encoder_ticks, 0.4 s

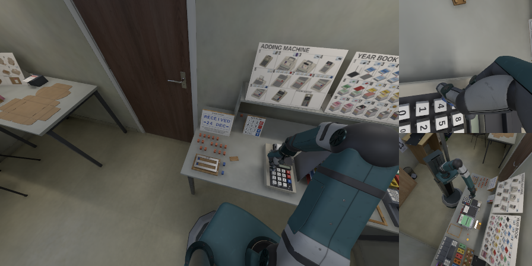R joints -9 43 107 25 -59, 518 49 90, -16 -54 -82, 36 75 -56, 0, tips 53 48 116, 20 48 122, 5 38 105. Torso joints 707. Base. Camera -2 218 850, 46 36 -81, 62 -79 0
1949,2535,3266,2330,1381,0,53,48,116,20,48,122,5,38,105,707,0,0,2048

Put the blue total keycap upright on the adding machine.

2035,2502,3313,2291,1688,0,52,48,116,20,48,122,5,38,105,707,0,0,2048
